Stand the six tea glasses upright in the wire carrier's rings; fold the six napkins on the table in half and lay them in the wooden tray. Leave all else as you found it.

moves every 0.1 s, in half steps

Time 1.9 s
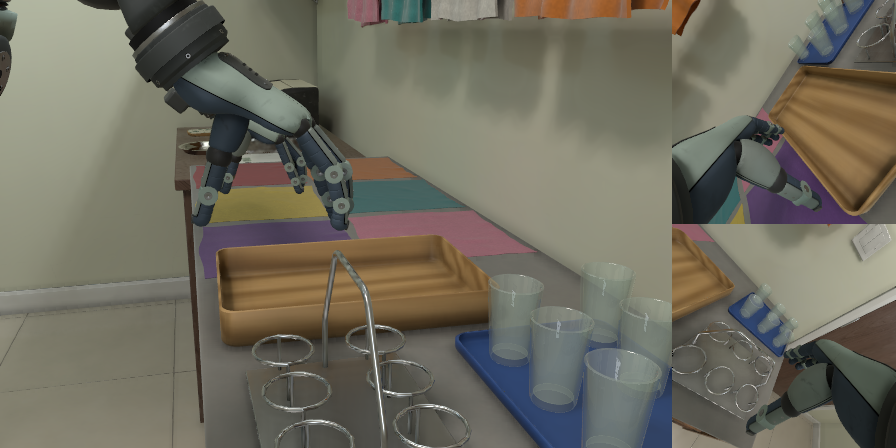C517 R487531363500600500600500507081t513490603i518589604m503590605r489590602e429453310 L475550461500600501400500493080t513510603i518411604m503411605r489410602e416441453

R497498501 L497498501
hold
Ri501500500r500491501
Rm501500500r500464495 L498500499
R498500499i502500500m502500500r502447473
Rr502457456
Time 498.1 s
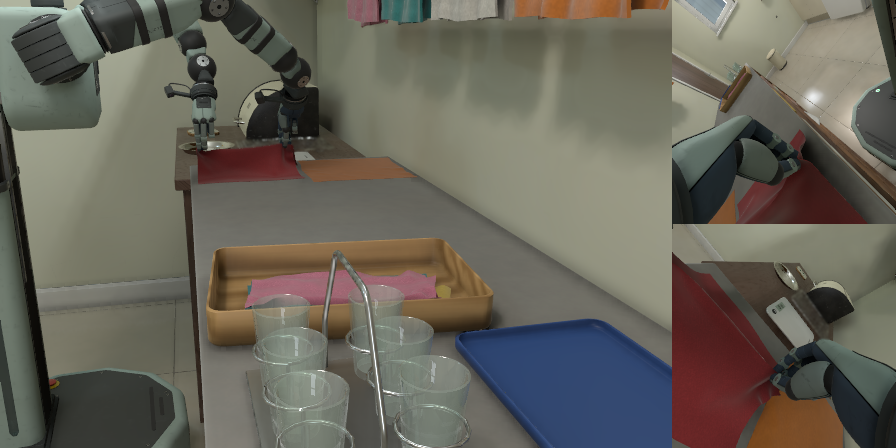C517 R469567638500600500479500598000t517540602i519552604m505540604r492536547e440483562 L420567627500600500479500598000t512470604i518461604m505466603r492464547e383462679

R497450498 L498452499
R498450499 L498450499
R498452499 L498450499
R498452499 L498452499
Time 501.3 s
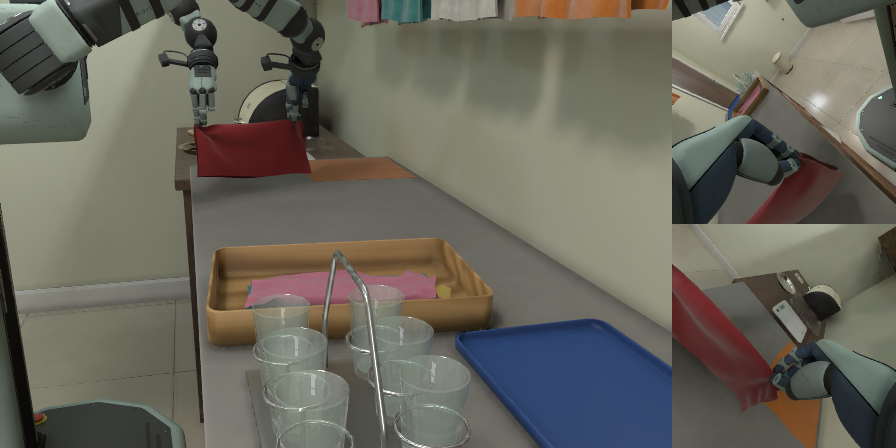C517 R477546600500600499479500598000t517541602i519552604m505539604r492536547e446473517 L428546588500600500479500598000t512470604i518461604m505466603r492464547e379452635

B494430500
B494429500
B494428500
B494429501
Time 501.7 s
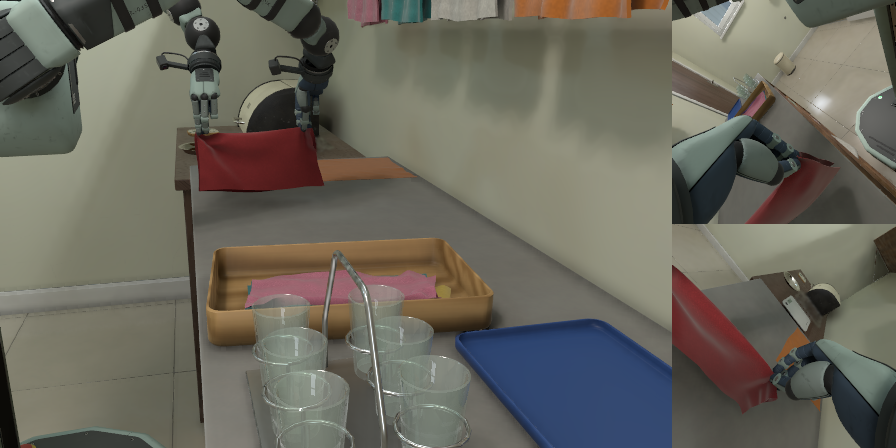C517 R485546566500600500479500598000t517541602i519552604m505539604r492536547e453473487 L436546555500600500479500598000t512470604i518461604m505466603r492464547e386452605

B494430501
B494432500
B494435500
B495439500
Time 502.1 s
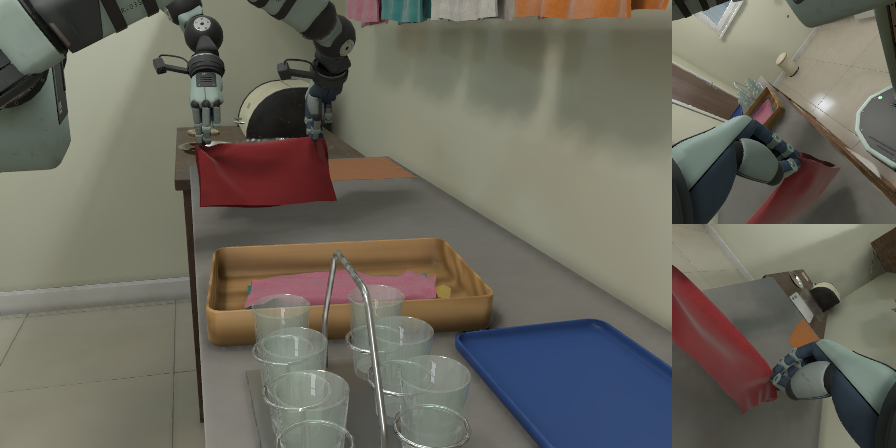C517 R491546537500600500479500598000t517541602i519552604m505539604r492536547e459473459 L442546526500600500479500598000t512470604i518461604m505466603r492464547e392452576

B496444500
B496449500
B496455501
B497461501
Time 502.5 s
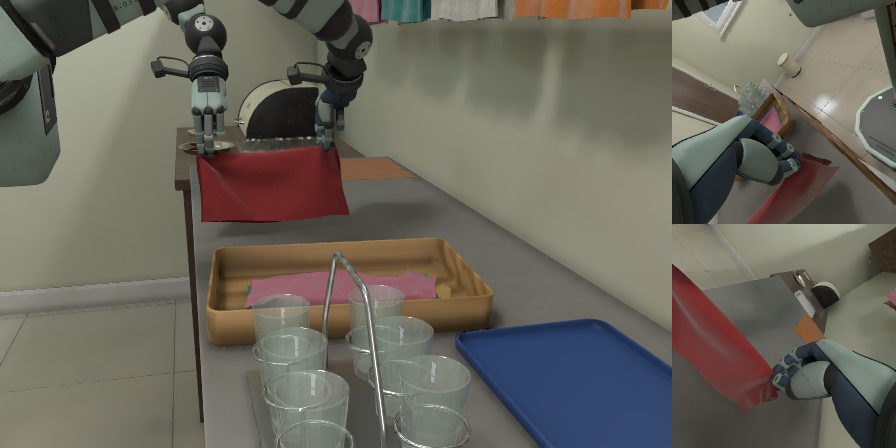C517 R496546517499600500479500598000t517541602i519552604m505539604r492536547e464473437 L447546506500600500479500598000t512470604i518461604m505466603r492464547e397452554

B497469500
B498476500
B499484500
B499492500
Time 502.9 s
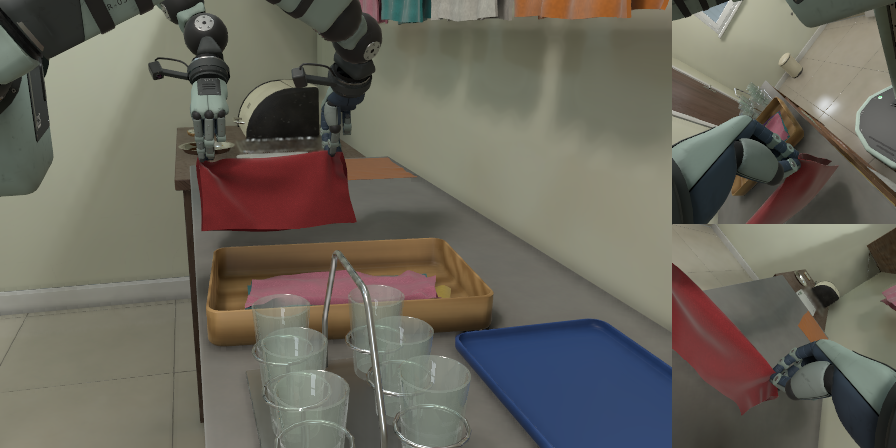C517 R499546504500600500479500598000t517541602i519552604m505539604r492536547e467473426 L450546493500600500479500598000t512470604i518461604m505466603r492464547e399452543

hold
hold
hold
hold
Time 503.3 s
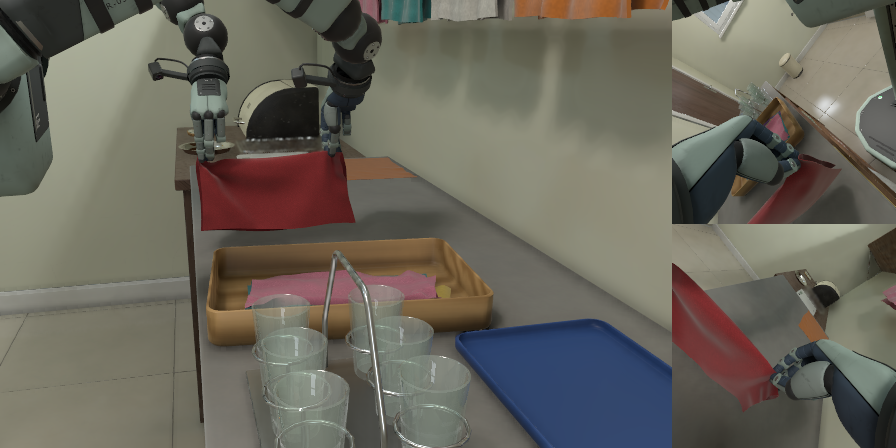C517 R498546505500600499479500598000t517541602i519552604m505539604r492536547e467473426 L449546493500600500479500598000t512470604i518461604m505466603r492464547e399452543

hold
hold
hold
hold
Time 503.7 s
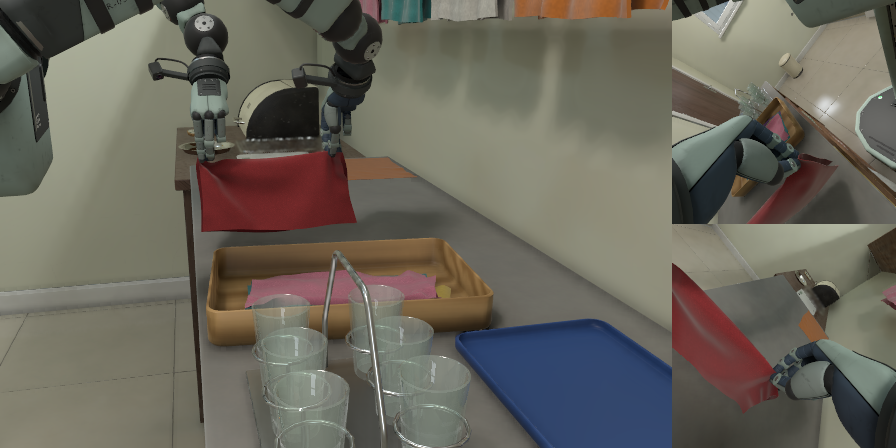C517 R498546504500600500479500598000t517541602i519552604m505539604r492536547e467473426 L449546493500600500479500598000t512470604i518461604m505466603r492464547e399452543

R501500494 L502500497
R506500490 L505500491
R511500486 L510502487500502500500
R514502481500502500500 L514502485
